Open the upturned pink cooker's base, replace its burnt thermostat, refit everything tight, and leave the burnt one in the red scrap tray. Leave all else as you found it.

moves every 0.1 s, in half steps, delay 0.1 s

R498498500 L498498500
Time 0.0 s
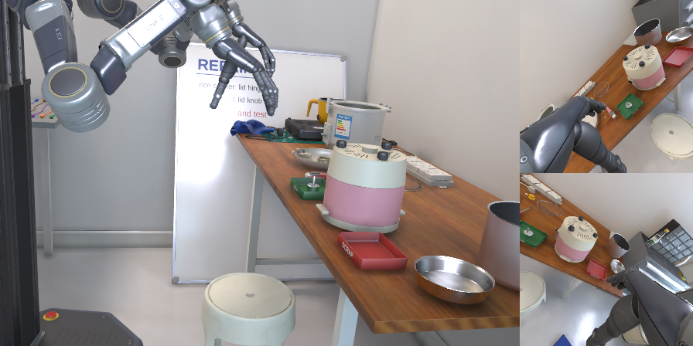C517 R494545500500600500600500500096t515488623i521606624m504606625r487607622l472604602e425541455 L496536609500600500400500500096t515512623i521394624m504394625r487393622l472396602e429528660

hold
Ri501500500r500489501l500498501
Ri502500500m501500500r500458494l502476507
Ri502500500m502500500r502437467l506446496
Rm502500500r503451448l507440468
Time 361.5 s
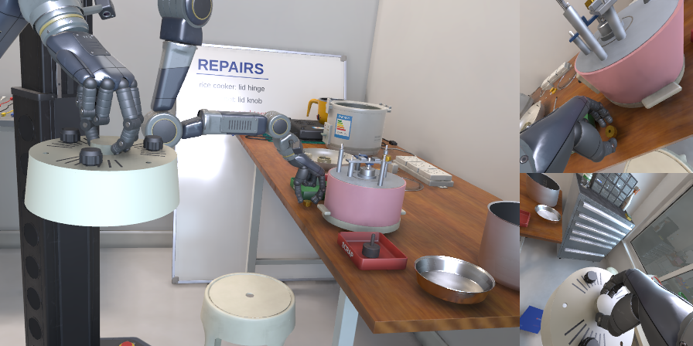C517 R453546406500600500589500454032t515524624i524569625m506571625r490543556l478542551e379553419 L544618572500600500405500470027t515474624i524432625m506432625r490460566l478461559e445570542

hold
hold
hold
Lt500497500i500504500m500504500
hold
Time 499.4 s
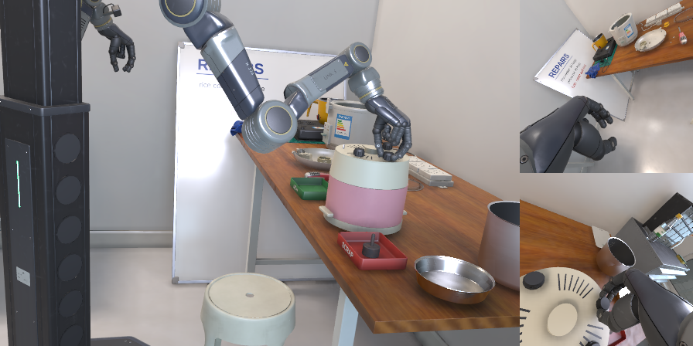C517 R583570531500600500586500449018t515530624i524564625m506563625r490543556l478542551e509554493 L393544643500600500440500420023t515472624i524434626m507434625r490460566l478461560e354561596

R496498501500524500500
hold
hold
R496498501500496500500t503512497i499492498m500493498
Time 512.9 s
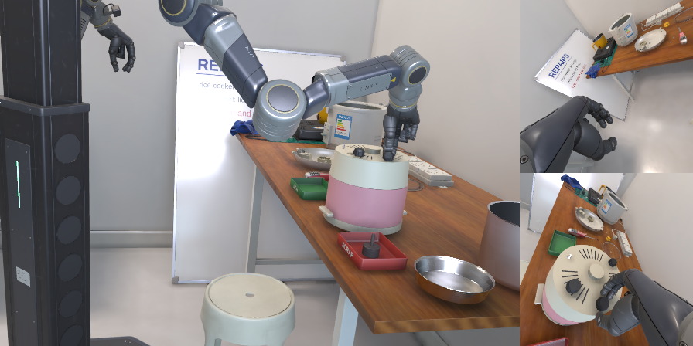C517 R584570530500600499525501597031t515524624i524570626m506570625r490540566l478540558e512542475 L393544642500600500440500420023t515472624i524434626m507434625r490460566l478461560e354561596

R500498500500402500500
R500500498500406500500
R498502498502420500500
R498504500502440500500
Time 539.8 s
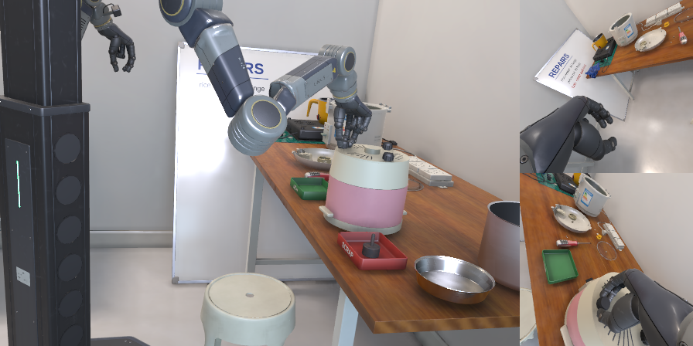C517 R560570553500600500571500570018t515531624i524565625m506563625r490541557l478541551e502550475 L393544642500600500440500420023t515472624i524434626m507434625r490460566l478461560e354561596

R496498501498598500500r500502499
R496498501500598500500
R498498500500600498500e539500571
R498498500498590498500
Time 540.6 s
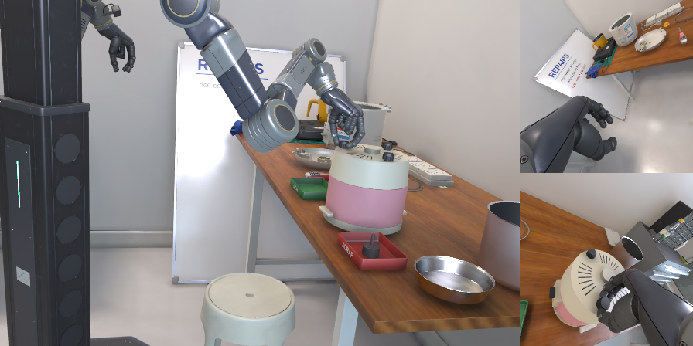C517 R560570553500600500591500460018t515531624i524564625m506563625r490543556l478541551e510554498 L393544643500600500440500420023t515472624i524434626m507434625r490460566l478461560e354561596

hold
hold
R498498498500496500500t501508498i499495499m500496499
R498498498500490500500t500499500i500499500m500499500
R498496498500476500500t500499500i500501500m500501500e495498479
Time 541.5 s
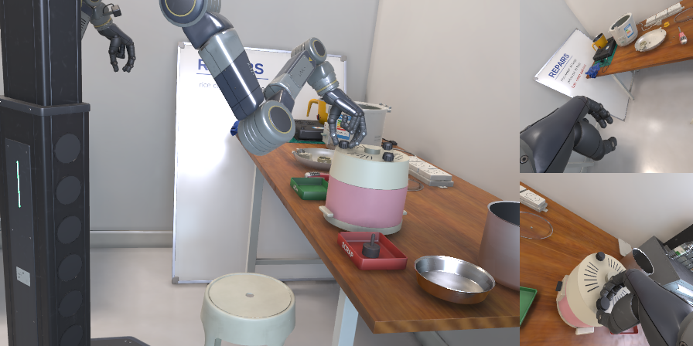C517 R560570553500600500600500491025t515528624i524568626m506567625r490543556l478541551e506555491 L393544643500600500440500420023t515472624i524434626m507434625r490460566l478461560e354561596

R499496496500404500500t500498500m500502500r500498504l501498502e480486436
R499498496502404500500r500499504l500498505
R499500496502402500500t500498501i500501500r500498507l500499504
R501500496500402500500r500499504l500499506
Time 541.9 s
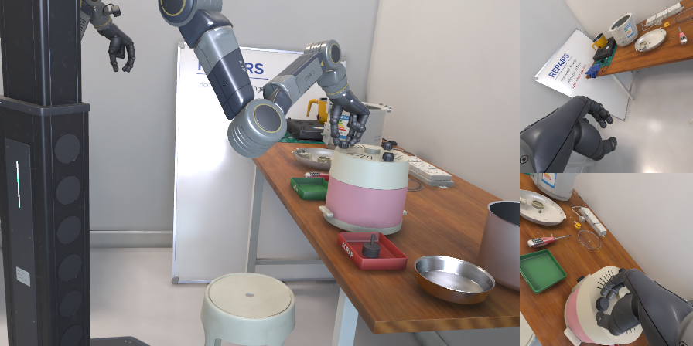C517 R560569553500600499580500559030t515525624i524570626m506570625r490542559l479540553e502552477 L393544642500600500440500420023t515472624i524434626m507434625r490460566l478461560e354561596

R501498496500402502500r500500503
R502498498500402502500r500500502
R502498500502402500500r500500502
R500498500502402500500r500500502e561452525
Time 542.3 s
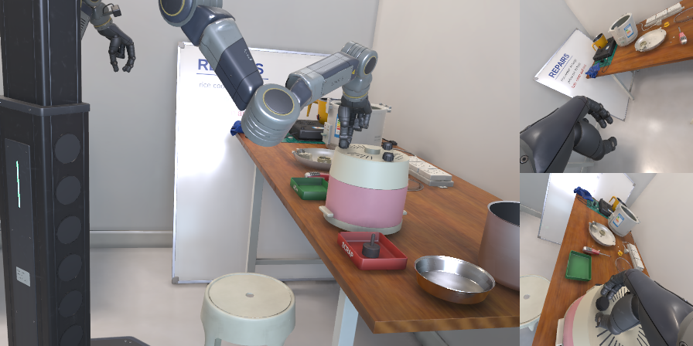C517 R560569552500600499520501598032t515523625i524570626m506570625r490541564l478539559e509543473 L393544642500600500440500420023t515472624i524434626m507434625r490460566l478461560e354561596

R498498500500402500500r500500502l501500501
R498498500500404500500
R500500500502406500500
R500502500502420500500e547456555
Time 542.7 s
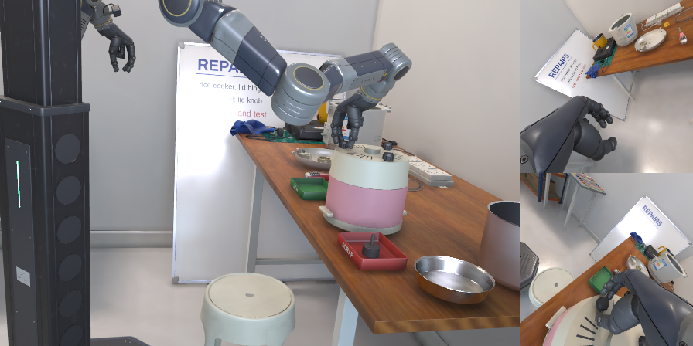C517 R561569553500600499449501586032t515523625i524570626m506570625r490541566l479539560e523533481 L393544642500600500440500420023t515472624i524434626m507434625r490460566l478461560e354561596

R498504500500442500500
R498502498500468500500
hold
hold
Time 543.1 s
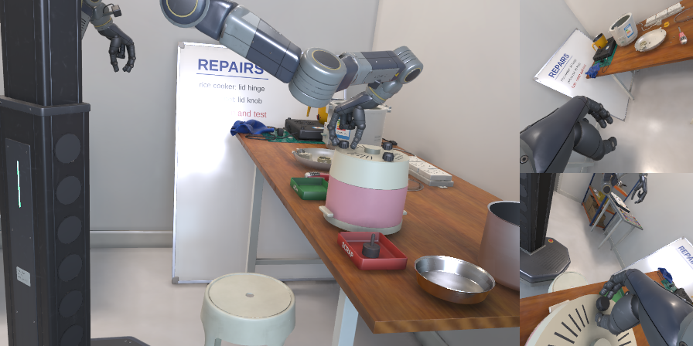C517 R561570553500600500417500555032t515523625i524570626m506570625r490541566l479539560e530526491 L393544643500600500440500420023t515472624i524434626m507434625r490460566l478461560e354561596

Rt500506500i500495500m500495500
Ri500494500
Rt500506500i500494500m500494500
Rt501503499i500498499m500498499
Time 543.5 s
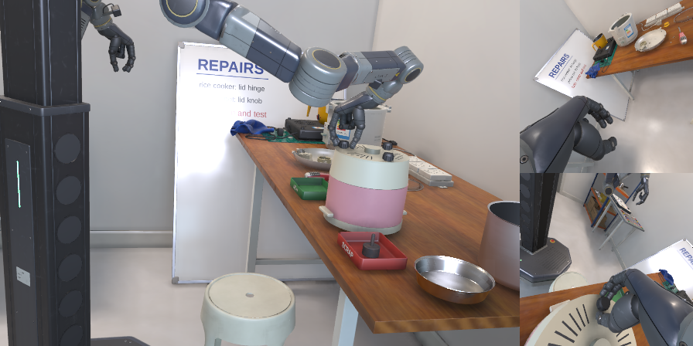C517 R561570553500600500416500555024t515528625i524567626m506567626r490541566l479539560e530526491 L393544642500600500440500420023t515472624i524434626m507434625r490460566l478461560e354561596

Rt501509497i499496498m500496498r500500498l500501498
Rt502516495i499493498m500493497r500500497l500500497
R498498498500504500500t502518494i499491498m499492497
R498498498500522500500m499491497r500500497l501500497
R498498498500546498500r500500497
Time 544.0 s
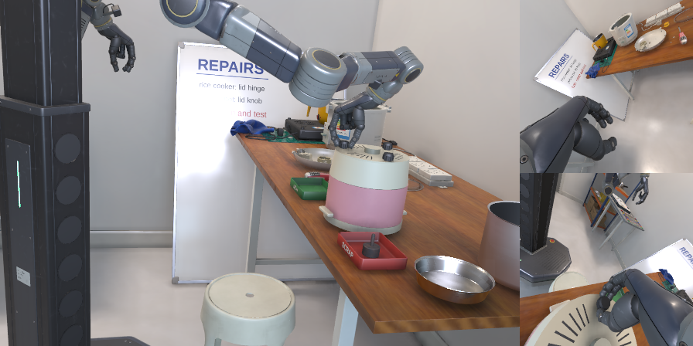C517 R561570553500600500417500556019t515531624i524564625m506565625r490541564l479539557e530526491 L393544642500600500440500420023t515472624i524434626m507434625r490460566l478461560e354561596

R496498499500572498500t501517495i498491497l501501498e461534447
R495498497500590500500r500500497l500500498
R497500496500596500500
R498500498500598500500r500500497l500500498e438546453
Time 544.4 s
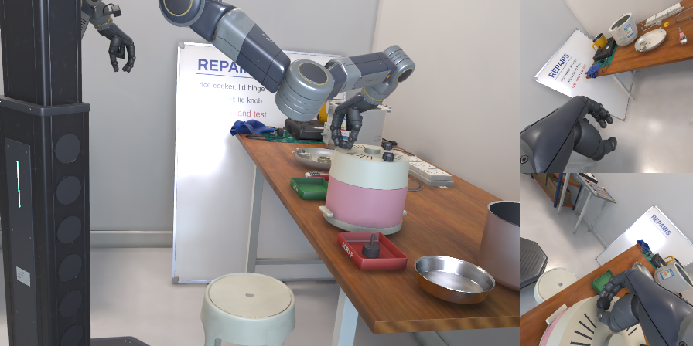C517 R561570552500600500454500589019t514531624i524564625m506565625r490541560l479539554e521534480 L393544642500600500440500420023t515472624i524434626m507434625r490460566l478461560e354561596

R498498498500598500500
R498498498500596500500
R498500500500596500500r499501499l500501499
R498500500500598500500
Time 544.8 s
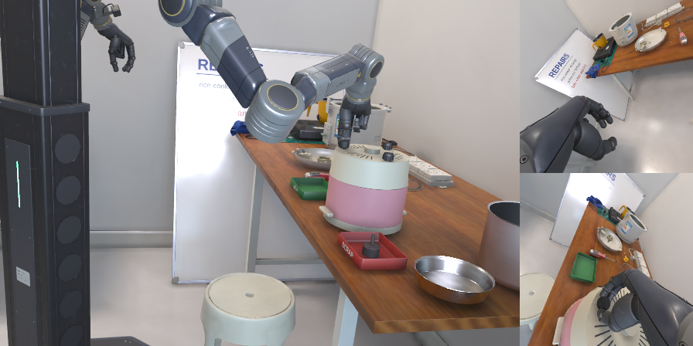C517 R560570553500600499525501597019t514531624i524564625m506565625r491541558l479539552e508544472 L393544642500600500440500420023t515472624i524434626m507434625r490460566l478461560e354561596

R498498500500598500500
R498498498500598500500r500501499l500501499
R498500498500598498500e503524548
R500500498498600498500
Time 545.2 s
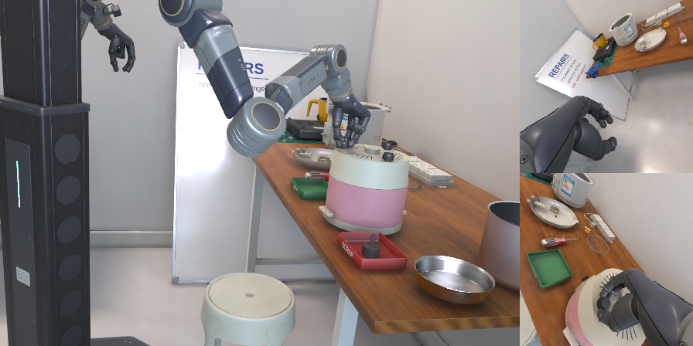C517 R560570553500600500583500556019t514531624i524564625m506565625r490542557l478541551e502552477 L393544643500600500440500420023t515472624i524434626m507434625r490460566l478461560e354561596

R500498498498600500500
R500498498500596500500e542496572
R500498498500580498500
R500498498500558498500
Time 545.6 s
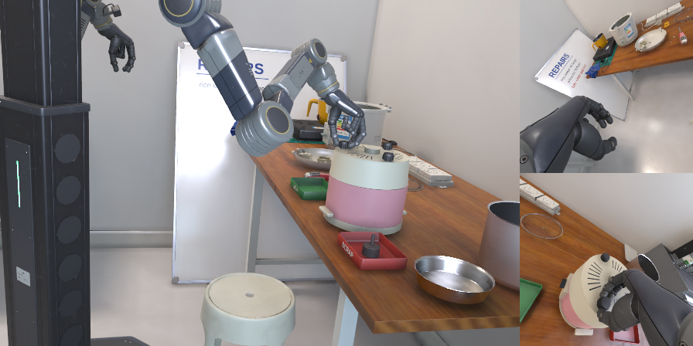C517 R560570553500600500599500486019t514531624i524564625m506565625r490542556l478541551e508554491 L393544643500600500440500420023t515472624i524434626m507434625r490460566l478461560e354561596

R500498498500532500500t503515496i499493498m500493497r500501499l500501500
Rt502512497i499495499m500494498
hold
R497498496500500500500
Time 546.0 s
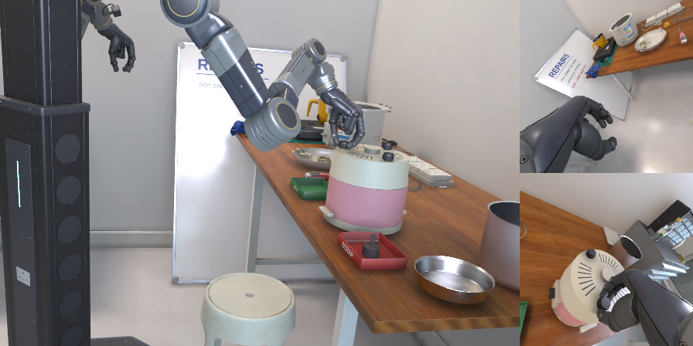C517 R560570553500600500591500459019t514530624i524564625m506565625r490543556l478542551e511553498 L393544643500600500440500420023t515472624i524434626m507434625r490460566l478461560e354561596

hold
Rt501509498i499496499m500495498
R498498498500496500500t500503499i500498499m500498499
R498498498500490500500t500499500i500501500m500501500
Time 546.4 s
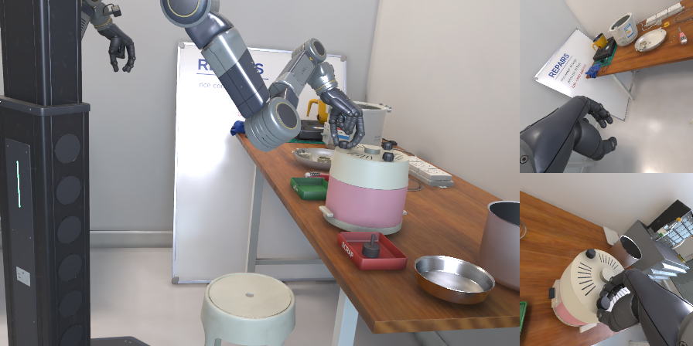C517 R560570553500600500591500459020t515530624i524564625m506565625r490543556l478542551e511553498 L393544643500600500440500420023t515472624i524434626m507434625r490460566l478461560e354561596

R498498498500476500500t500498500i500502500m500502500
R500496498500458500500t500497500i500503500m500503500e488500463
R499494496500432500500t500496500i500504500m500504500
R499492496500412500500t500495500r500498504l500498503e469500432
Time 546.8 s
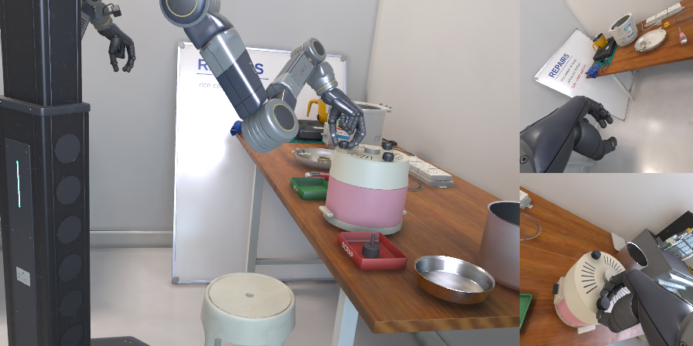C517 R560570553500600500596500471024t515528625i524566625m506567625r490543556l478542551e509554493 L393544643500600500440500420023t515472624i524434626m507434625r490460566l478461560e354561596

R498494498500404500500t500497500r500499504l500499503e469494432
R498496498502404500500r500498507l500499504
R500498498502404502500
R500500498500402502500r500500504l501498504e509466452
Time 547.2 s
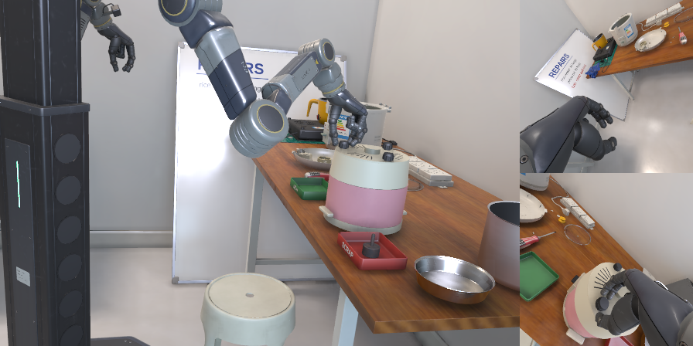C517 R560569553500600499594500535031t515524624i524570625m506570625r490541559l478541553e503552479 L393544642500600500440500420023t515472624i524434626m507434625r490460566l478461560e354561596

R502498498500402500500r500500502
R501498496502404500500r500500502l501499503
R502498498502404502500
R500498500500402502500r500500501
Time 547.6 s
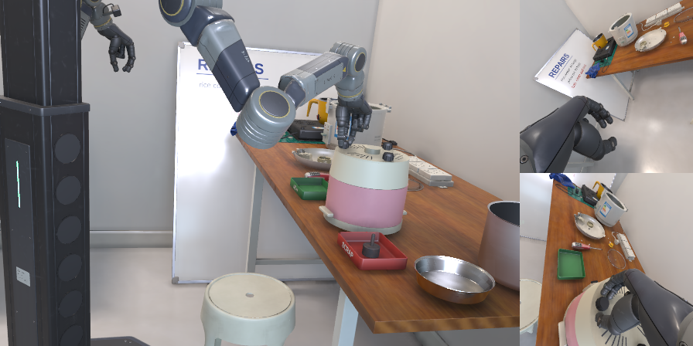C517 R560569552501600499538501592032t514523624i524570625m506570625r490540565l479539558e507545472 L393544642500600500440500420023t515472624i524434626m507434625r490460566l478461560e354561596

R500498500502402500500l500500501
R500498500502402500500
R500498500500402500500e565446551
R498500500500406500500
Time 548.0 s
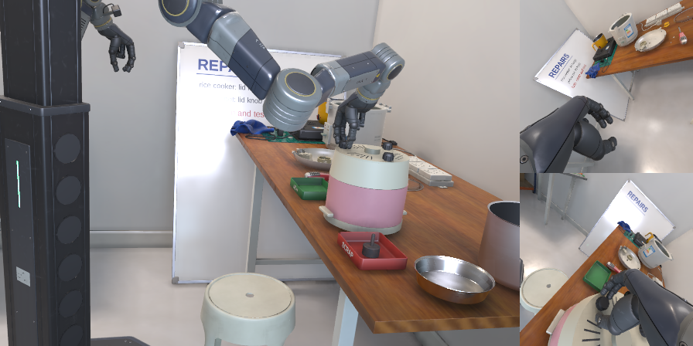C517 R561570552500600499466501594032t514523624i524570625m506570625r490540566l479539559e519535478 L393544642500600500440500420023t515472624i524434626m507434625r490460566l478461560e354561596

R498502500500422500500
R498504500500442500500
R498502498500468500500
hold
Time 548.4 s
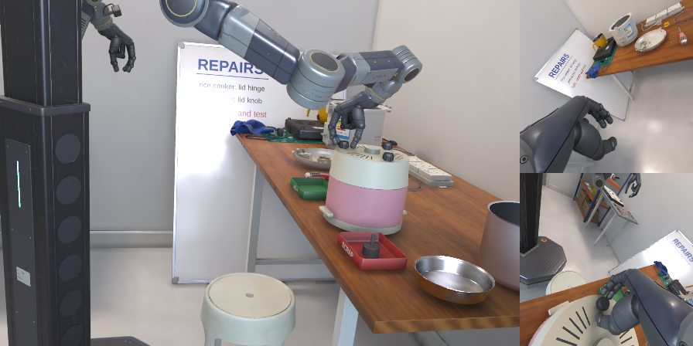C517 R561570553500600500420500560032t514523624i524570625m506570625r490540566l479539560e529527490 L393544643500600500440500420023t515472624i524434626m507434625r490460566l478461560e354561596

hold
hold
Rt501505500i500496500m500495500
Ri500495500
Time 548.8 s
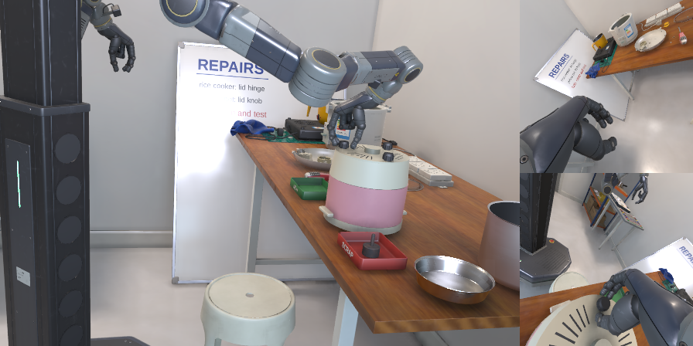C517 R561570553500600500417500556032t514523624i524570625m506570625r490540566l479539560e530526491 L393544642500600500440500420023t515472624i524434626m507434625r490460566l478461560e354561596

Rt500505500i500495500m500495500
Rt500501500i500499500m500499500
Rt500504499i499498499m500497499l500500499
R500500498t501511496i499495498m500494497r500500497l501500498
Rt502517494i499492497m500491496l501500497
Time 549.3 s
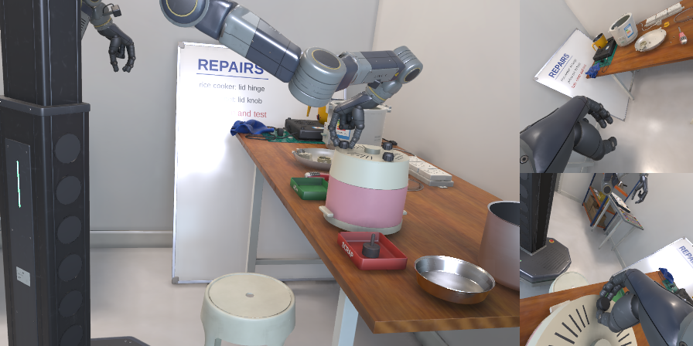C517 R561570553500600500417500556022t515529624i524565625m506566626r490540566l479539559e530526491 L393544642500600500440500420023t515472624i524434626m507434625r490460566l478461560e354561596

Rt501515495r500500497
R498498498500502500500i499492498m499491497r500500497l501500497
R498498498500522498500r500500497e491506479
R500498498500548498500r500500497l500500498
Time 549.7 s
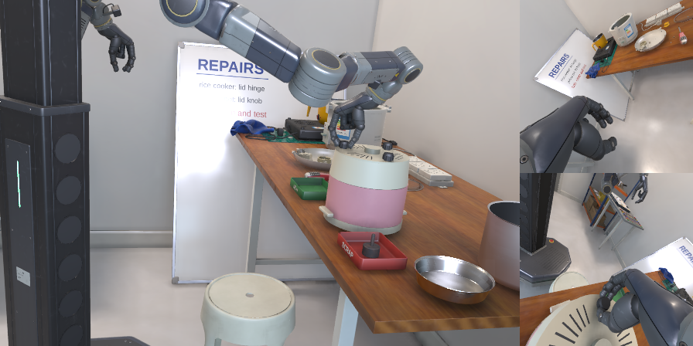C517 R561571553500600500417500556018t515531623i524564624m506565625r490540563l479539557e530526491 L393544642500600500440500420023t515472624i524434626m507434625r490460566l478461560e354561596

R497498496502576500500r500500497l500500498
R497498496502598500500e441550434
R498500498500606500500r500501498l500501498
R498500498500608500500
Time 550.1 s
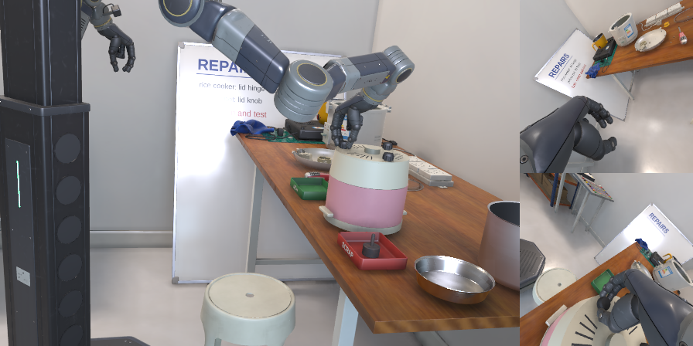C517 R561570553500600500457500590018t515531623i524564625m506565625r491540559l479539553e521534479 L393544642500600500440500420023t515472624i524434626m507434625r490460566l478461560e354561596

R498498498500608498500e434546464
R498500498500608498500r499501499l500501499
R498500498500608500500
R498498498502608500500
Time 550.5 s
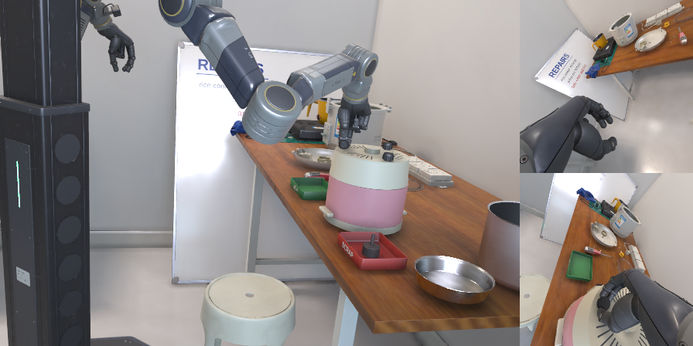C517 R560571553500600499536501593018t515531623i524564625m505565625r490541557l479540552e507544471 L393544643500600500440500420023t515472624i524434626m507434625r490460566l478461560e354561596

R498500500500608500500r500501499l500501499
R498500500500608500500
R500498498500610500500e525516567
R500498498498606500500
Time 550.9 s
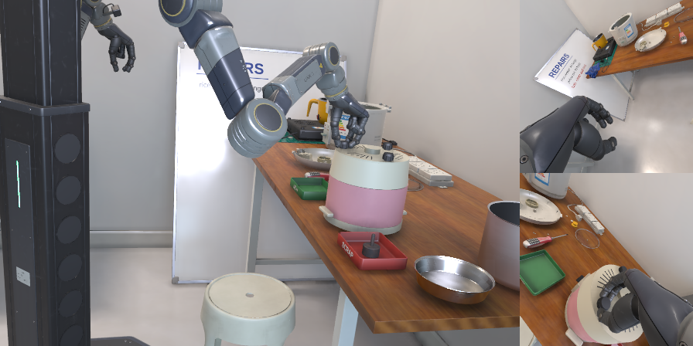C517 R560571553500600500592500539018t515531623i524564625m505565625r490542556l478542551e503553479 L393544642500600500440500420023t515472624i524434626m507434625r490460566l478461560e354561596

R500498498498588498500
R500498498500566498500e531494554
R498498498500538500500
hold
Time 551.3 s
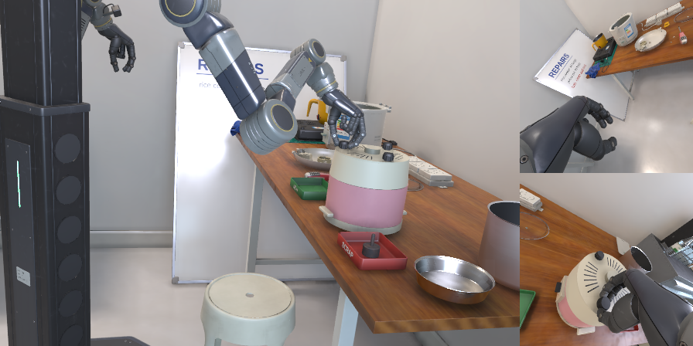C517 R560571553501600500597499474018t515531623i524564625m505565625r490542556l478542551e509553493 L393544643500600500440500420023t515472624i524434626m507434625r490460566l478461560e354561596

hold
hold
R498498498500496500500t501511497i499495498m500493497r500501500
R498498498500490500500t500504499i500498499m500498499r500501500
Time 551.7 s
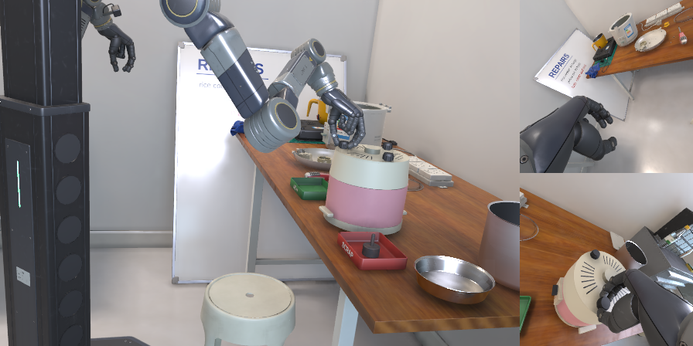C517 R560571553500600500595500469018t515531623i524564625m505565625r490542556l478542551e510553495 L393544642500600500440500420023t515472624i524434626m507434625r490460566l478461560e354561596

R497496496500474500500t500499500i500501500m500501500r500499500
R497494496500456500500t500498500i500502500m500502500r500499500
R499494496500430500500t499497500i500503500m500503500e477496443
R500494498500406500500t499497500i500503500m500503500
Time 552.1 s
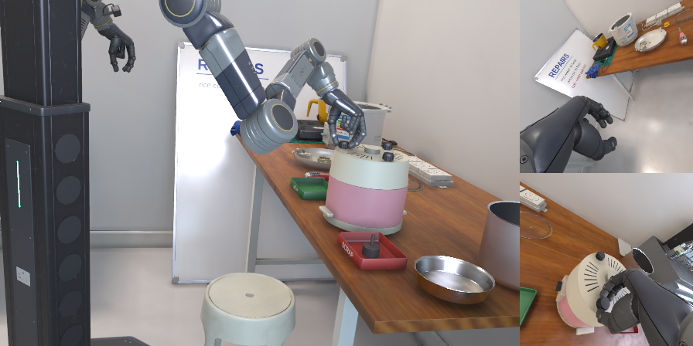C517 R560570553500600500599500487022t516529624i524566625m505566625r490542556l478542551e508554490 L393544643500600500440500420023t515472624i524434626m507434625r490460566l478461560e354561596

R499494496500394500500i500502500
R500498498500392500500t500498500i500502500m500502500r500499504l501498502e488474435
R500498498502392500500t500498500l500498505
R500498498502392502500t500498501m501501500r500498504l500499504
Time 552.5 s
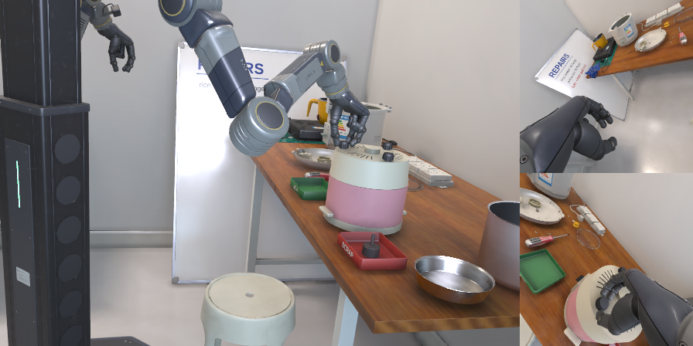C517 R560570553500600499581501558028t515526624i524569625m506569625r490542557l478541551e504550476 L393544642500600500440500420023t515472624i524434626m507434625r490460566l478461560e354561596

R502498498502392502500i500501501r500499505l500499506
R502496498502392500500
R502496500502392500500t500499500r500501503
R500498500502392500500r500500502
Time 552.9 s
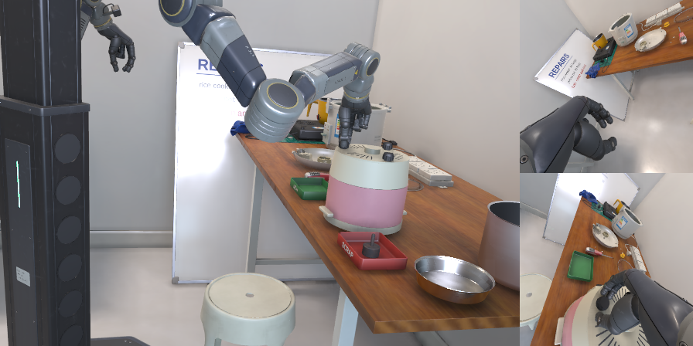C517 R560570552500600499514501599031t515524625i524570626m506570625r490540563l478539558e511541472 L393544642500600500440500420023t515472624i524434626m507434625r490460566l478461560e354561596

R500498500500392500500r500500502l501500501e571444556
R500500500500394500500
R500502500500412500500
R498504500500436500500
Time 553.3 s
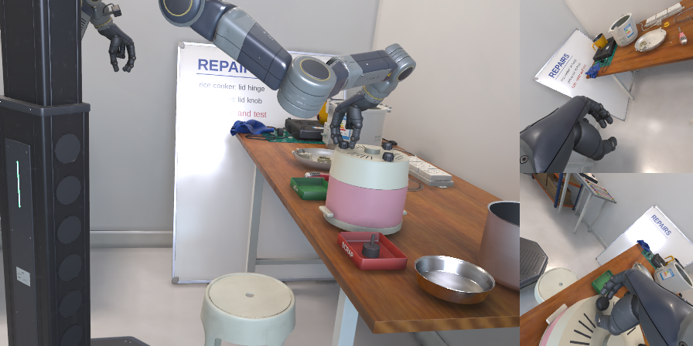C517 R561570552500600499438501578032t515523624i524570626m506570625r490540566l479539559e525529483 L393544642500600500440500420023t515472624i524434626m507434625r490460566l478461560e354561596

R498502498500464500500
R498500498
hold
hold
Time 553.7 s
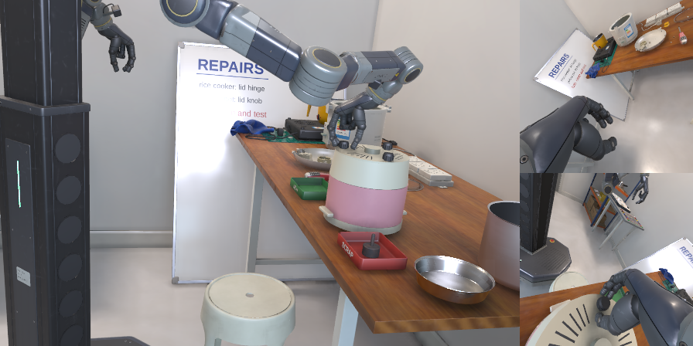C517 R561570553500600500417500555032t515523624i524570626m506570625r490540566l479539560e530526490 L393544643500600500440500420023t515472624i524434626m507434625r490460566l478461560e354561596

Rt500505500i500494500m500496500
Rm500495500
Rt500505500i500494500m500495500
Rt500505500i499499499m500495500
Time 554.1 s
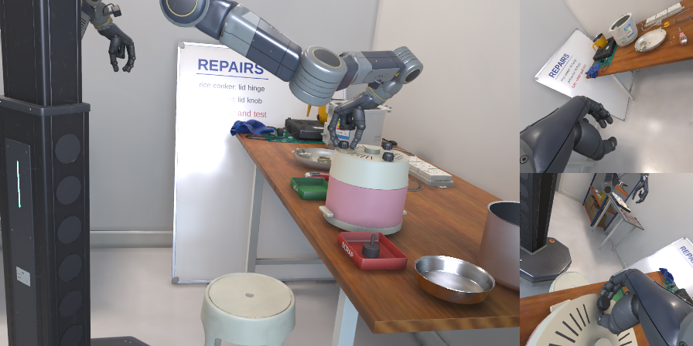C517 R561571553500600500417500556025t515527624i524567626m506567625r490540566l479539560e530526490 L393544642500600500440500420023t515472624i524434626m507434625r490460566l478461560e354561596

Rt500504499i499496499m500498499
Rt501509497i499493498m500496498r500500497l500500498
R500498498500504500500t501511497i499491498m499495498
R500498498500524500500t501510497m499495498r500500497l501500497e491506479
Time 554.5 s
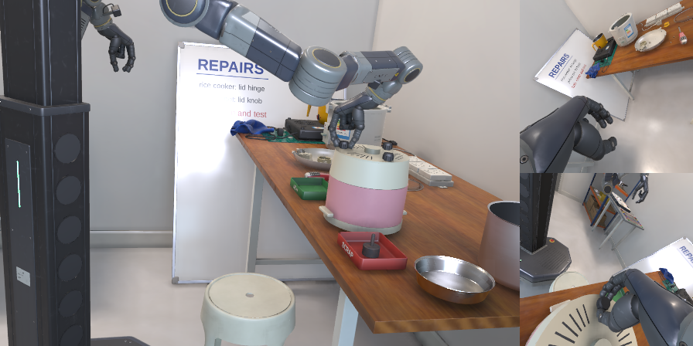C517 R561571553500600500417500556020t515531624i524565626m507565625r490540564l479539558e530526490 L393544642500600500440500420023t515472624i524434626m507434625r490460566l478461560e354561596

R498498498500548500500t501510497i498491498m500494498r500500497l501501497
R497498496500576498500t502512496i498490497m500493497r500500497
R497500496502596498500t502513496i498489497r500500497l500500498e441548432
R497498496502606500500t503514496r500500497l500500498
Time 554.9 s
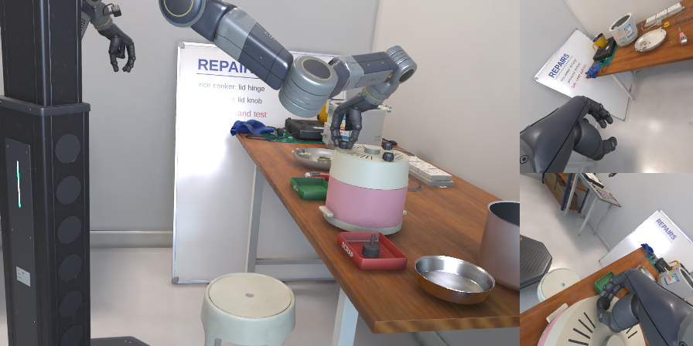C517 R561571553500600499448501586018t514531624i524565626m506564625r491540561l479540555e525531483 L393544642500600500440500420023t515472624i524434626m507434625r490460566l478461560e354561596

R497498496500610500500t503516495m500493497l500500498
R498498498500610500500i498488496r499501498l500501498e435544461
R498498498500608498500
R496498499500608498500r500501498l500501499
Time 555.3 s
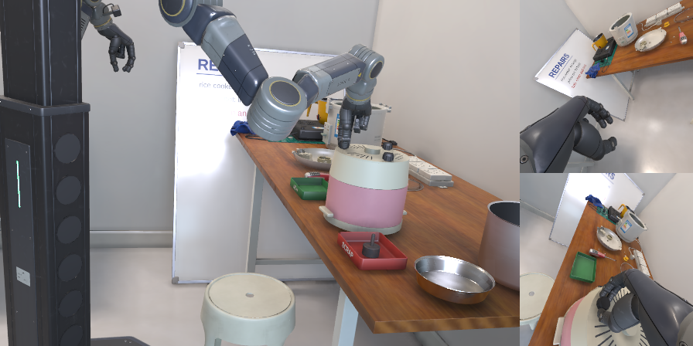C517 R560571553500600499527501596018t514531624i524564626m506564625r490541558l479540553e510541471 L393544642500600500440500420023t515472624i524434626m507434625r490460566l478461560e354561596

R496498499500608498500
R498498500502608500500
R498498500500608500500i498489497r499502499l500501499
R498498500500608500500e525518571
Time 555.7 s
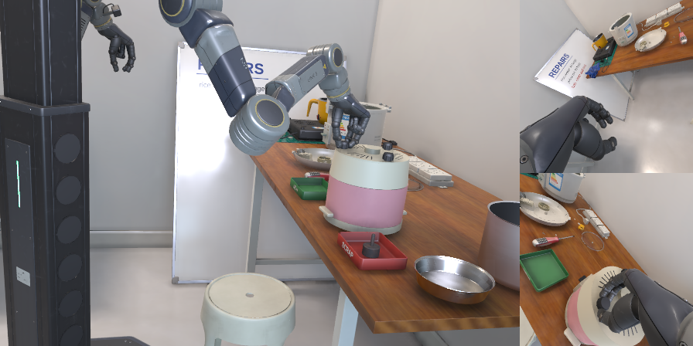C517 R560571553500600500588500547018t514531624i524564625m506564624r490541556l478541552e503550475 L393544642500600500440500420023t515472624i524434626m507434625r490460566l478461560e354561596

R498498500500606498500
R498498500498590498500
R498498500498566500500e533492558
R498498498498536500500
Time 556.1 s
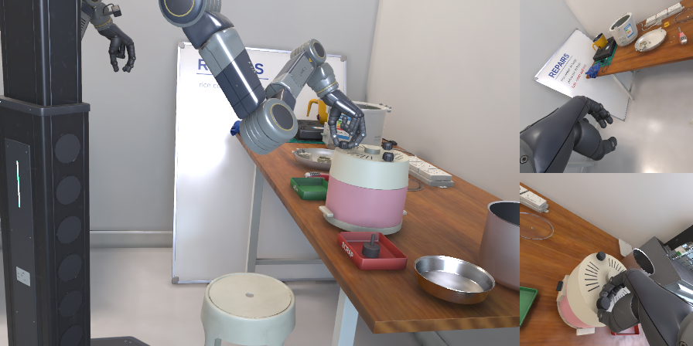C517 R560571553501600500598500478018t514531624i524564626m506564624r490543556l478542551e508553490 L393544643500600500440500420023t515472624i524434626m507434625r490460566l478461560e354561596

hold
R498498498500502500500t504511497i498492497m500496499
hold
Rt503508498i499493498m500497499
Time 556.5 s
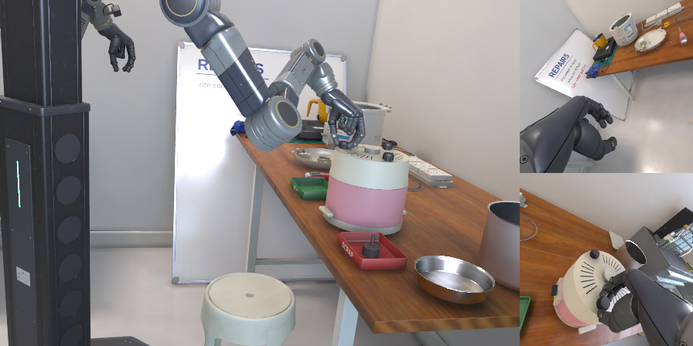C517 R560571553501600500595499468019t514531624i524564626m506564625r490543556l478542551e511552494 L393544642500600500440500420023t515472624i524434626m507434625r490460566l478461560e354561596

R500498498500496500500t500503499i500497499m500499499
R500498498500490500500t499499500i500501500m500501500
R498496498500476500500t499498500i500502500m500502500
R498494498500456500500t500497500i500503500m500503500
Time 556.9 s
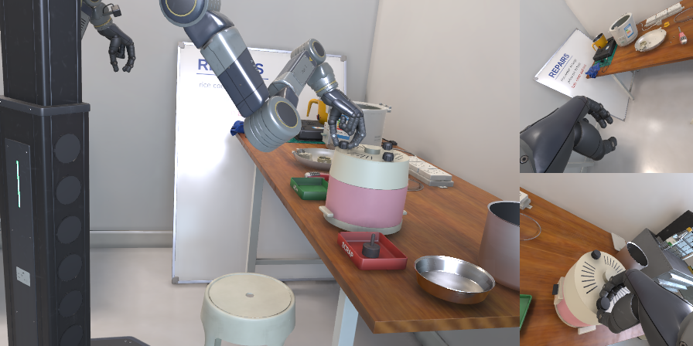C517 R560571553501600500596500473022t514529624i524566626m506565625r490543556l478542551e510552493 L393544643500600500440500420023t515472624i524434626m507434625r490460566l478461560e354561596

R498494498500428500500t500496500i500504500m500504500e479496443
R498494498500404500500i500504500m500505500r500498504l501498502
R499494496500394500500t501497500m500503500r500499504l501497503
R499496496500392500500m500501500r500498507l500498505e488470435
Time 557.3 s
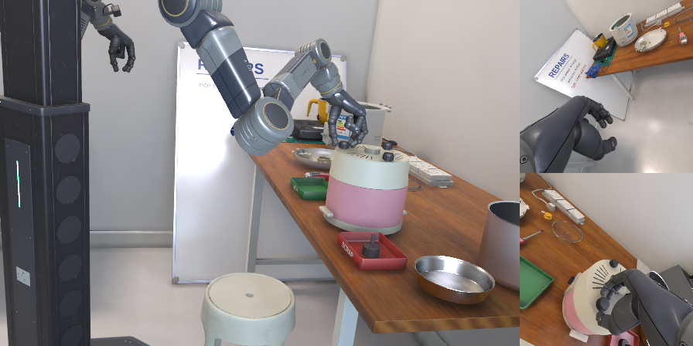C517 R560570553500600499595500531030t514525624i524570626m506570625r490541558l478540552e506552482 L393544642500600500440500420023t515472624i524434626m507434625r490460566l478461560e354561596

R499500496500392500500i499500500
R501500496502392502500r500499504l500500502
R502498498502392502500l501500502
R502496500502392500500r500500502
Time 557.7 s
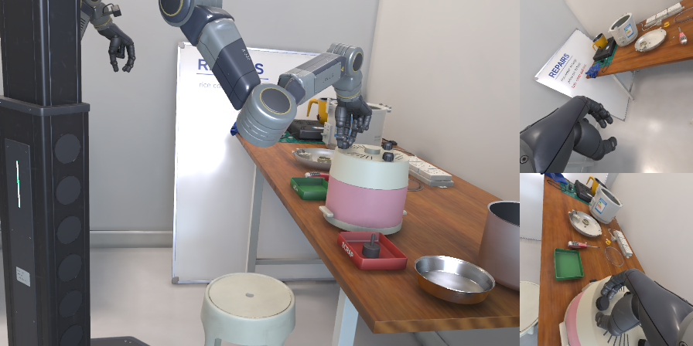C517 R560570552500600499552501586032t515524624i524571626m506571625r490540564l478539556e506544470 L393544642500600500440500420023t515472624i524434626m507434625r490460566l478461560e354561596

R500496500502392500500l501500502
R500498500500392500500
R500500500500390500500l500500502e572446560
R500500500500394500500l500500501
